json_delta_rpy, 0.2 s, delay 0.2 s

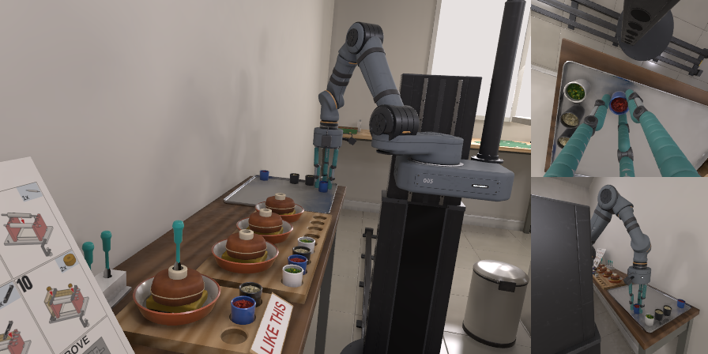R -90 -334 32, 0 0 -100, 46 89 0, 36. Base. Camera 1304 -192 359, -94 -24 -22, -26 96 5

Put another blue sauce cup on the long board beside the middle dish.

{"arm": {"position": {"x": 33.0, "y": 1.5, "z": 10.0}, "grip": 0.27}}
